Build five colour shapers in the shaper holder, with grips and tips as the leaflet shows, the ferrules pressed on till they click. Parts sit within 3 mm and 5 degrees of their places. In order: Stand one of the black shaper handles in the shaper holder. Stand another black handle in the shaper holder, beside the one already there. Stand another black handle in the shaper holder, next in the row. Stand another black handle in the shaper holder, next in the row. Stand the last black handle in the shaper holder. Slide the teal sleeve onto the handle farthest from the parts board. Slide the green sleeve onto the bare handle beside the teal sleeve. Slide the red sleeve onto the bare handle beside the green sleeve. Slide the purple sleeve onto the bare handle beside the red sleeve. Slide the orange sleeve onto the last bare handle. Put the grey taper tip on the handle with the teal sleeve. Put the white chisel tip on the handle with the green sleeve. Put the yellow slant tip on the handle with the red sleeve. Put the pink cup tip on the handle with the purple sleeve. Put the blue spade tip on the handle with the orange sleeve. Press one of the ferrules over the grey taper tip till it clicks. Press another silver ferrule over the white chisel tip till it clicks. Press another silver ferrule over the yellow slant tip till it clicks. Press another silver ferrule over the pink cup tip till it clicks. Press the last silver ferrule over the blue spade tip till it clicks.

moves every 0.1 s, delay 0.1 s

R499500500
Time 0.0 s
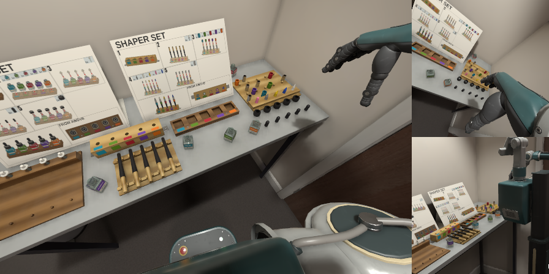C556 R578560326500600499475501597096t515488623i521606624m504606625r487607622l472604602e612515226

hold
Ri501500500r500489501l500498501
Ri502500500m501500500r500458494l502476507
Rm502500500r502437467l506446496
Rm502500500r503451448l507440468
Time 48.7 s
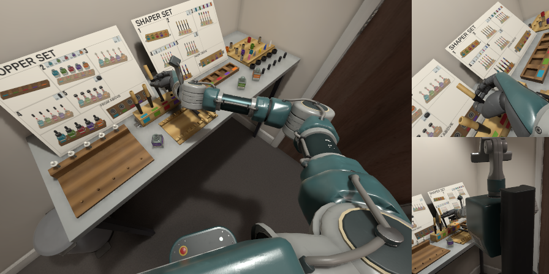C556 R451601380408533520525512596012t516533624i524562625m507559626r490542559l478541553e566585318

R496503502
R494503503
R493503504
R496502501
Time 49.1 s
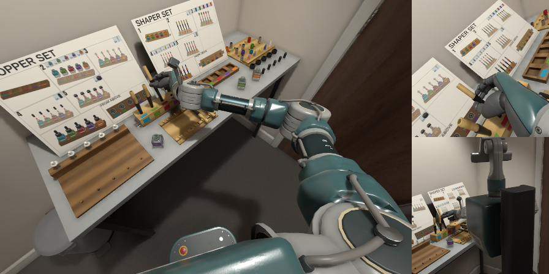C556 R449603381408533520525511596012t516533624i524562625m507559626r490542559l478541553e564586319

R500502499
hold
hold
hold
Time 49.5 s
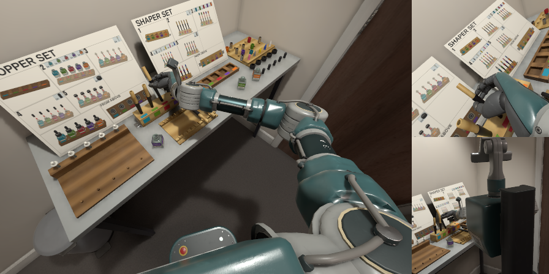C556 R448604382408533520525511596012t516533624i524562625m507559626r490542559l478541553e563587319

R503499495502500503500
R507499491505500506500e508523485
R510500490507500508500e508535477
R509500491508500509500e504540473
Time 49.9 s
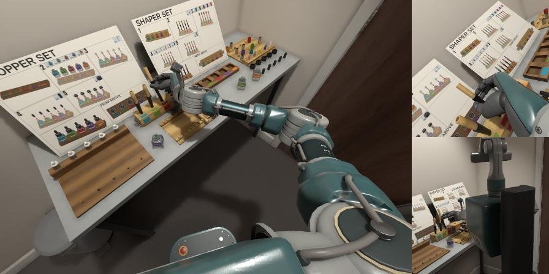C556 R450603380406527521524509597012t516533624i524562625m507559626r490542559l478541553e565590316

R507502491509500511500e499545467
R507505491510500512500e493550461
R506508493509500511500e489547460
R506511494507501508500
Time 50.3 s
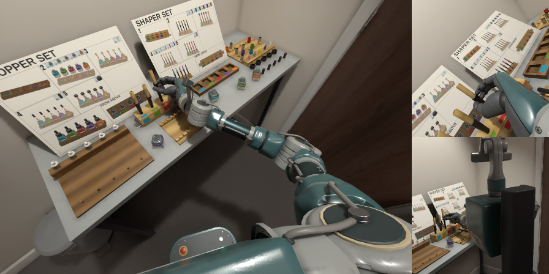C556 R453604377403510523523500597012t515533624i524562625m507560626r490542559l478541553e566608304

R503514496504501504500
R501516498502500500500e492515484
R499513499500499496500e498503496
R499509499498499494500e504495505
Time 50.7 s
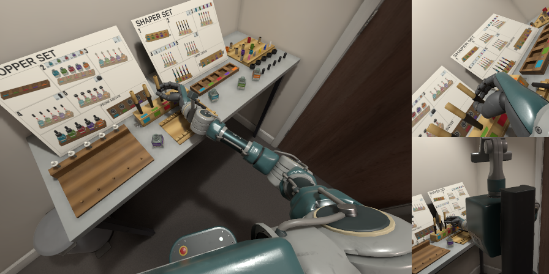C556 R455609376403505524523496597012t515533624i524562625m507560626r490542559l478541553e562619294

R500504499499499495500
hold
R499500499
hold
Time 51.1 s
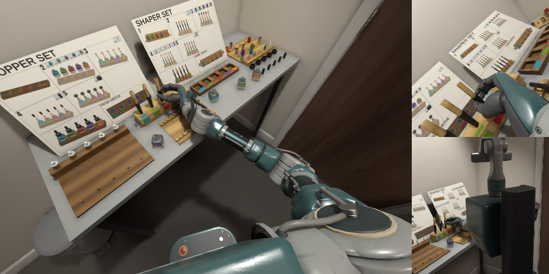C556 R455611376403511522522496597012t516533624i524562625m507560626r490542559l478541553e563617295

hold
Rt500502499m500498499
R499500499499500500500t499500500i500499500m500499500
Rt500499500i500501500m500501500
Rt500499500i500502500m500502500
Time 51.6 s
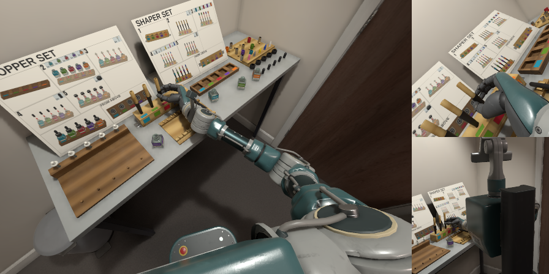C556 R455611376403511522522497597014t516532624i524562625m507560626r490542559l478541553e563617295

Rt500498500i500503500m500503500
Rt500497500i500504500m500503500
Rt500495500i500505500m500507500r500500502l500500502
Ri500503500m500505499r500499505l500499504
Rm499503499
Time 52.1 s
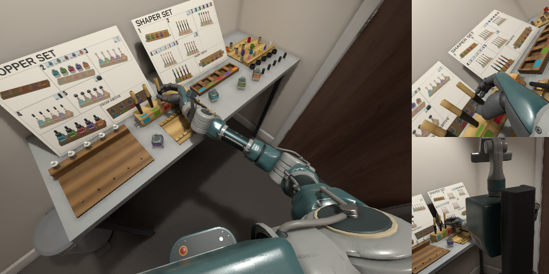C556 R455611376403511522522497598022t515529624i524567625m507565626r490542559l478541554e563617295

Rr500498503l501499503
Rr500500502l501499502
Rr500500502l501500502
hold
R506499497
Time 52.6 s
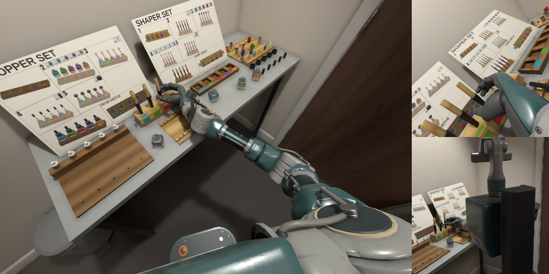C556 R455611376403511522522497598026t515527624i524568625m506568625r490540565l479539559e563617295

R516498495
R521497494502498498500t500502500i500499500m500499500
R516497496505494496500t500505499i499497499m500498499r500500498l500500498
R510497498508490494500t500501500i500499500m500499500r500500501l500499500
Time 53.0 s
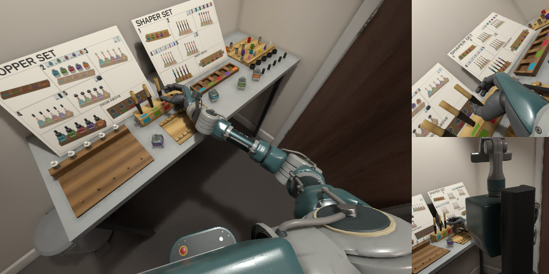C556 R460611375403512522521496598026t515527624i524568625m506568625r490540566l479539559e568616294

R507497499510487493500t499498500r500500501l500500501
R507497499511485492500
R507497499511484491500
R507497499511485491500
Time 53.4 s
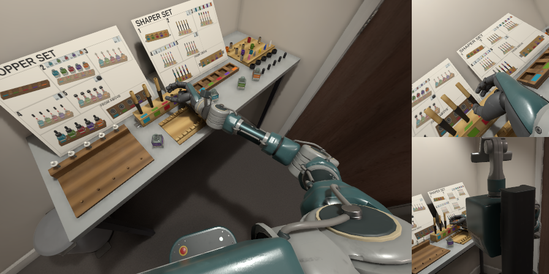C556 R463610374402519507504482598024t515527624i524567625m506567625r490540566l479539560e576607298

R506497499511485491500
R506497498511484491500
R506497498511484491500
R506497498511485492500
